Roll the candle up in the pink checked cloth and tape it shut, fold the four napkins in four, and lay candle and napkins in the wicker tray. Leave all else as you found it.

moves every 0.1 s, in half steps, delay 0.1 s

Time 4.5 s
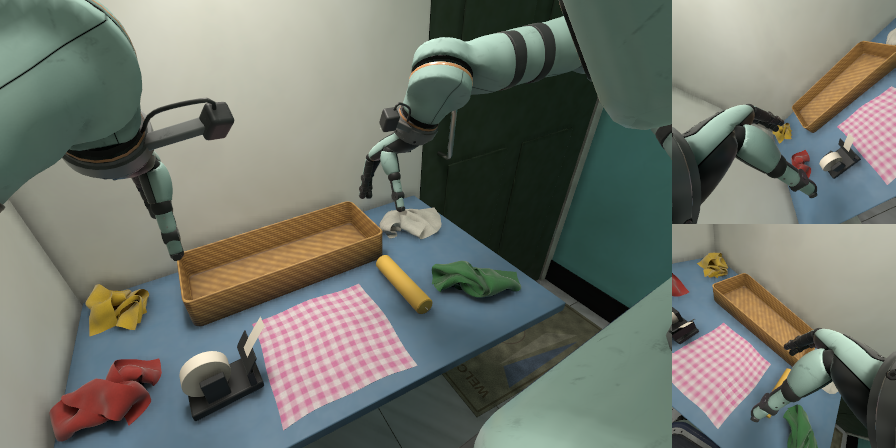C534 R511573373489593466452525584080t513490603i518589604m503590605e602522381 L450549328500600500550500413081t513510603i518411604m503410605e429535248

R473494426430516520500e498532516
R469480425419522520500e503536517
R467464429411526520500e501536516
R466448439404532518500e501540516
R461430460399538517500e504544516
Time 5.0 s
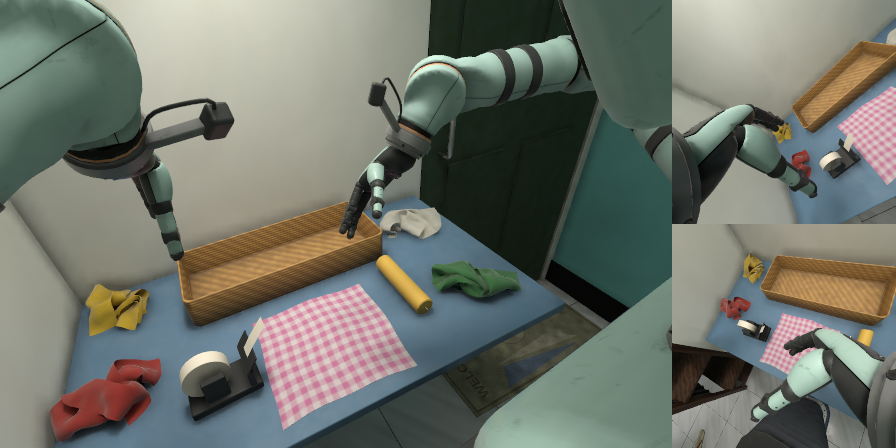C534 R501567352463543418458571556080t513490603i518589604m503590605e601530385 L450549329500600500550500413081t513510603i518411604m503410605e429535248

R458416485392544515500e505548517
R457410516385550511500e510550516
R460412550381552507500e505552514
R466426580377554502500e507554513
R473448607374556497500e508554511
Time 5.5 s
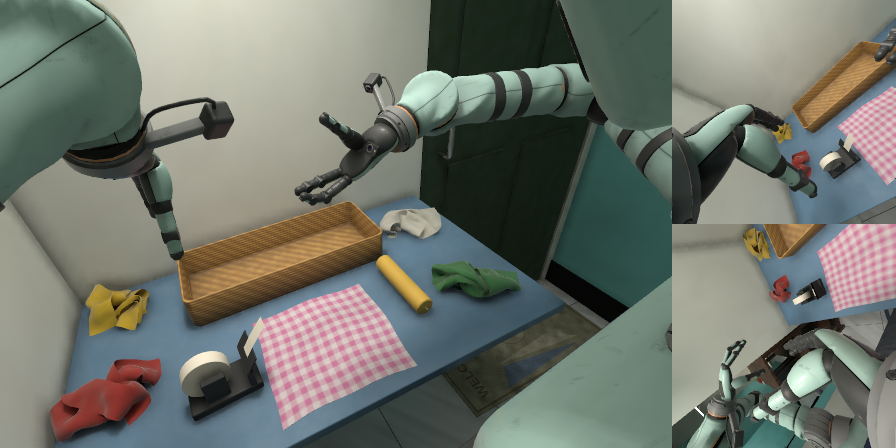C534 R488541357427457447460590482080t513490603i518589604m503590605e603541389 L450549329500600500550500413081t513510603i518411604m503410605e429535248

R484476627371556491500e511552509
R495510639370556487500
R506544636372554482500
R518574625372550480500e510552504
R528598604376546475500e513550502
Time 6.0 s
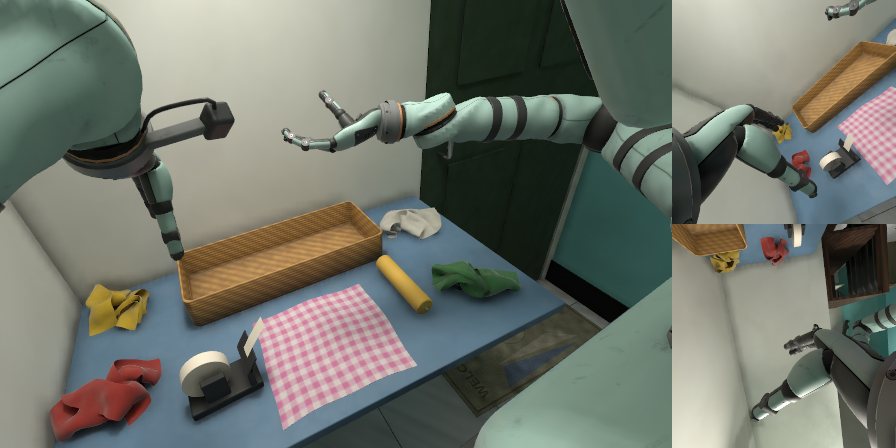C534 R485544396420467549441532426080t513490603i518589604m503590605e606554391 L450549329500600500550500413081t513510603i518411604m503410605e429535247

R537616578379544473500e511546500
R544622552383540471500e513542499
R550626526393534467500e511540497
R558626514414530460500e510538496
R566624502431522452500e507536496
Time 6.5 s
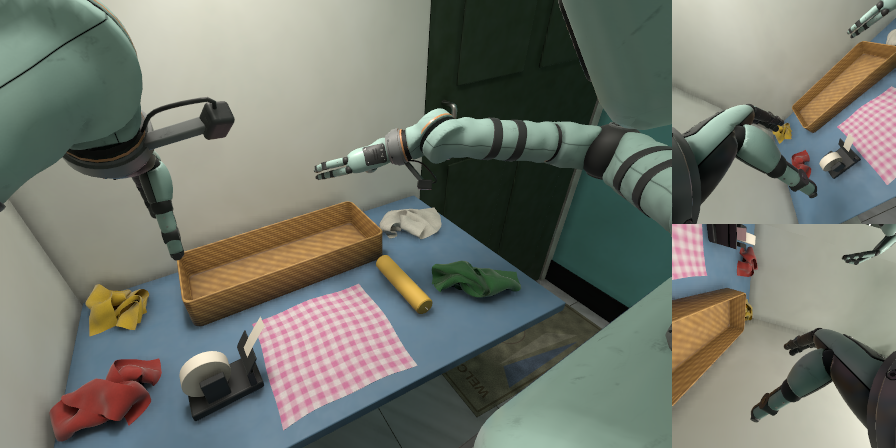C534 R497581413448558564416479450080t513490603i518589604m503590605e610566390 L450549329500600500550500413081t513510603i518411604m503410605e429535248

R568612487441512451500e504534496
R567592474448504455500e504530496
R561574466453500462500e504528496
R554556461458496468500e501526496
R549540461464492474500e499522496
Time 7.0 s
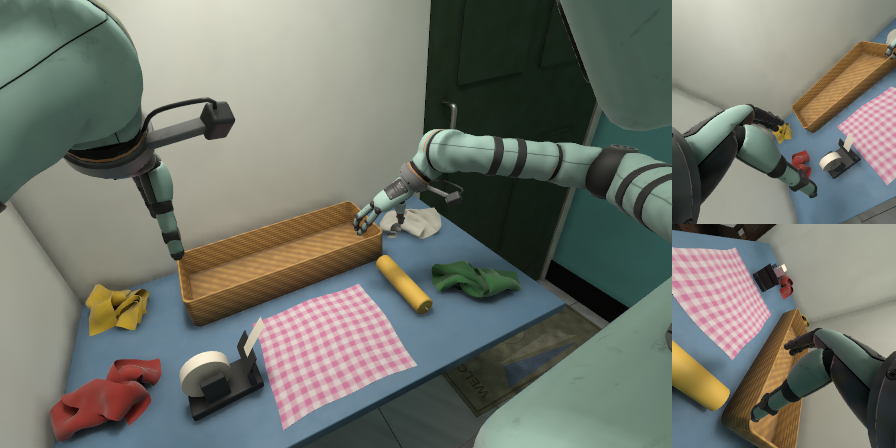C534 R516609406485596525407494464080t513490603i518589604m503590605e614575389 L450549329500600500550500413081t513510603i518411604m503410605e429535248

R542528468469490480500e499518496
R533520474476492484500e497514497
R524512479483494488500e499510499
R514506486490496493500e497506500
R507500493494498497500
